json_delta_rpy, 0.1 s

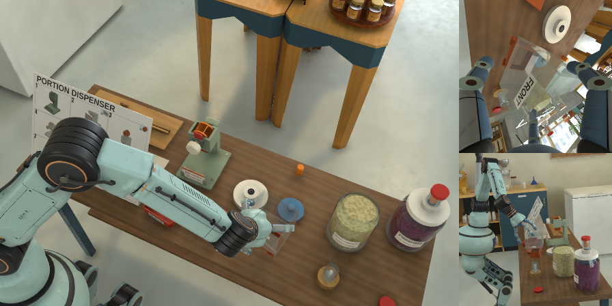R 316 -497 176, 58 -10 -81, 80 -13 58, 129, tips 0 -80 147, 56 32 147, -66 32 145. Base. Camera -179 -622 1203, 53 24 -82, 44 -90 2

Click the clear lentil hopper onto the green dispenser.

{"arm": {"position": {"x": 8.4, "y": 8.4, "z": 13.5}, "rotation": {"roll": 0.0, "pitch": 0.1, "yaw": 0.8}, "grip": 0.81}}
